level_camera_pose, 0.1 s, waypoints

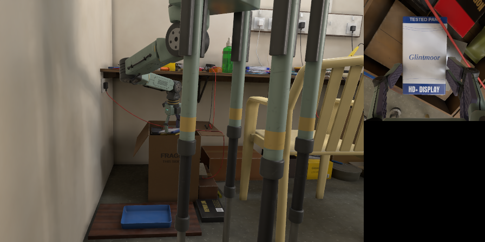R -40 329 1523, 1 99 16, 72 -12 68, 84. Camera 764, 1 18 98, 100 -3 0
R490582631501599516572488568084

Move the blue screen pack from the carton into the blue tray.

R494578622501599517572488568075
